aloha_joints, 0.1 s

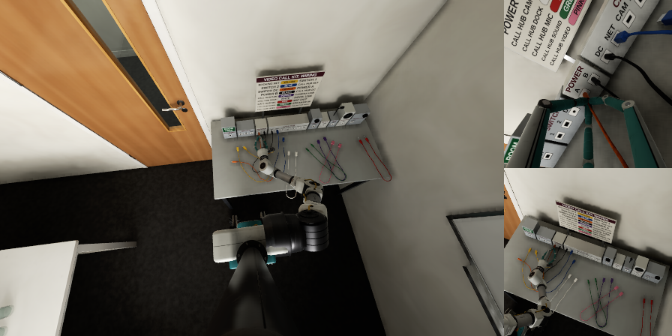R joints 30 28 -74 62 -65 -42 -51, 721 -157 41, 97 0 -24, -24 0 -97, 2, tips 0 -7 198, 6 5 198, -6 5 199. Torso joints 484. Base. Camera 29 -14 1203, 36 -4 -93, -13 -99 0
[0.516, 0.491, -1.284, 1.077, -1.126, -0.733, -0.892, 0.01, 0.000, -0.007, 0.198, 0.006, 0.005, 0.198, -0.006, 0.005, 0.199, 0.484, 0.000, 0.000, 0.000]

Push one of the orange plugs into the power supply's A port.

[0.537, 0.475, -1.283, 1.039, -1.132, -0.715, -0.874, 0.00, 0.000, 0.000, 0.196, -0.003, -0.002, 0.194, 0.004, -0.002, 0.195, 0.484, 0.000, 0.000, 0.000]
